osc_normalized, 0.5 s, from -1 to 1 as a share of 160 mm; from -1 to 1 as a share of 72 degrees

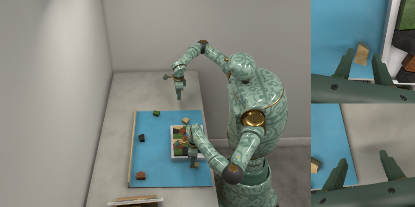R 447 -252 105, 0 0 -100, 8 -100 0, 61. L 389 264 54, 0 0 -100, -17 -98 0, 36. Base. Camera 518 1443 1379, 4 -78 -62, -100 -2 -4

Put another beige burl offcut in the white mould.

[0.000, 0.000, 0.000, 0.000, 0.000, 0.000, -0.11, -0.002, 0.006, -0.086, 0.000, 0.000, 0.000, 0.35, 0.000, 0.000, 0.000]
